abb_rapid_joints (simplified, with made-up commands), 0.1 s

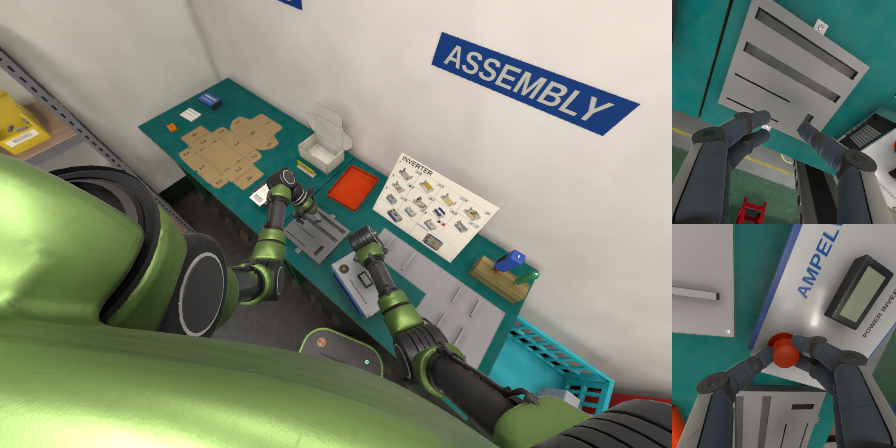R joints -39 13 67 -27 -59 -125, 478 61 87, -12 1 -99, -99 11 12, 16, tips 0 -18 144, 12 16 146, -12 16 146. L joints 20 12 78 39 -101 77, 517 307 148, 0 -1 -100, 5 -100 1, 30, tips 0 24 146, 12 -23 146, -12 -23 146. Torso joints 810. Base. Camera 97 26 1015, 45 17 -87, 36 -93 0
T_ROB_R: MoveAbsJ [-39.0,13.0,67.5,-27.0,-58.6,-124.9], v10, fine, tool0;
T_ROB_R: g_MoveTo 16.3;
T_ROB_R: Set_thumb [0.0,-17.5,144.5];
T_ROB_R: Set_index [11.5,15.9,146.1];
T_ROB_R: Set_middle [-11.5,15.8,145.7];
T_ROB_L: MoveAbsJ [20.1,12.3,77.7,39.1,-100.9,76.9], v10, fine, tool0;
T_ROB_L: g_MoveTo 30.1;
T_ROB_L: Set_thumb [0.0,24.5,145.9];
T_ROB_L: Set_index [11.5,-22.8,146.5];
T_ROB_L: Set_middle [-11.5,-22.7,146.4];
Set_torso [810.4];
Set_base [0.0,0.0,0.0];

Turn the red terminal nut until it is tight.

T_ROB_R: MoveAbsJ [-40.5,17.3,61.5,-34.1,-76.9,-89.5], v300, fine, tool0;
T_ROB_R: g_MoveTo 1.1;
T_ROB_R: Set_thumb [0.0,3.0,135.5];
T_ROB_R: Set_index [11.5,0.7,140.2];
T_ROB_R: Set_middle [-11.5,0.7,140.0];
T_ROB_L: MoveAbsJ [20.1,12.2,77.8,39.1,-100.9,76.9], v10, fine, tool0;
T_ROB_L: g_MoveTo 30.4;
T_ROB_L: Set_thumb [0.0,24.8,145.4];
T_ROB_L: Set_index [11.5,-23.2,146.6];
T_ROB_L: Set_middle [-11.5,-23.1,146.5];
Set_base [-0.1,0.0,0.0];
